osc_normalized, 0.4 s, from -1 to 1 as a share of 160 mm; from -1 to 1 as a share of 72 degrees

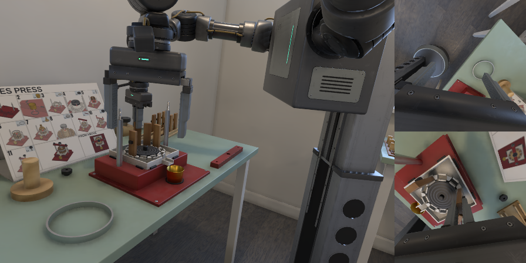R 569 -125 920, 0 0 -100, 69 -73 0, 11. L 430 371 1056, 0 0 -100, 99 -11 0, 110. Base. Camera 339 797 1174, 1 -96 -27, -100 -4 9

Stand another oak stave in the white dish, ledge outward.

[0.000, -0.005, -0.032, 0.000, 0.000, 0.000, 1.00, 0.000, 0.000, 0.000, 0.000, 0.000, 0.000, -1.00, 0.000, 0.000, 0.000]
